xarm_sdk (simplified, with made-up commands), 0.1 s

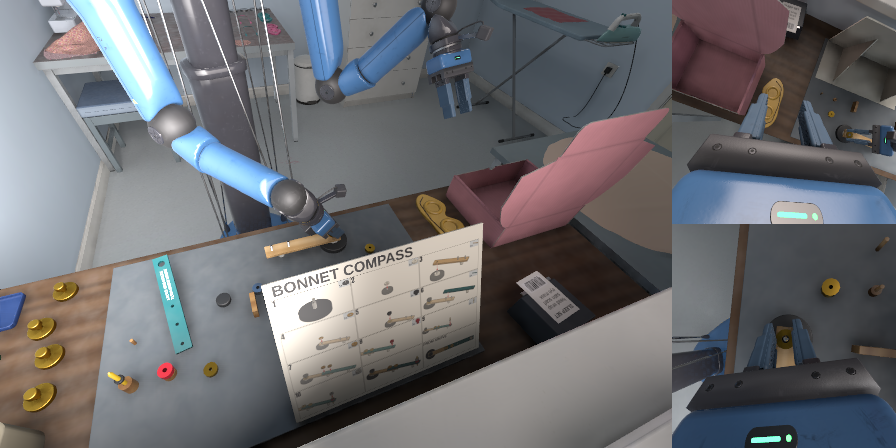R 417 97 64, -3 57 -82, 100 5 -1, 25. L 444 408 346, 61 0 -79, 0 -100 0, 45. Base. Camera 855 -206 689, -54 38 -75, 53 85 4
right.set_servo_cartesian([416.6, 96.8, 64.0, -179.6, -34.7, 92.4])
right.set_gripper_position(227)
left.set_servo_cartesian([444.2, 407.9, 345.5, 179.9, -37.8, 0.1])
left.set_gripper_position(404)
base.move(0.0, 0.0, 0.0)

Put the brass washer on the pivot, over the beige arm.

right.set_servo_cartesian([416.8, 96.8, 61.1, -179.6, -34.7, 92.4])
right.set_gripper_position(174)
left.set_servo_cartesian([444.2, 407.8, 345.5, 179.9, -37.9, 0.1])
